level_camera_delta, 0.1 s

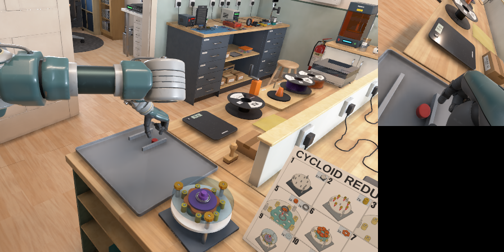R -64 602 936, 1 100 -2, 79 1 61, 22, tips 15 21 124, 15 72 126, 6 43 74, -10 40 66, -21 39 59. Base. Camera 659, 6 51 86, 99 -12 0

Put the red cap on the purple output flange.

R499512508501494500500t499500500i500500500m500500501r500500501l500500500 B500500500
